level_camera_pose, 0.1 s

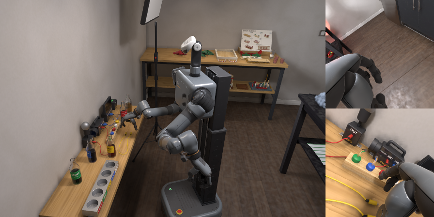R -246 998 1503, -7 100 1, -96 -7 26, 92, tips 17 -13 122, 29 106 123, 6 85 122, -13 40 67. L 161 834 788, -24 96 -10, -95 -21 23, 10, tips 17 -28 108, 26 -65 109, 6 -44 75, -13 -41 67. Base. Camera 1084, 0 49 87, 100 -1 0
R438749626493600501404493526092t500500500i500500500m500500500r500500500 L540709447476596490405479523010t500500500i500500500m500500500r500500500 B500500500

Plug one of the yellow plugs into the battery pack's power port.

R438749626493600501404493526071t499500501i500499500m500458457 L540709447476596490405478523010
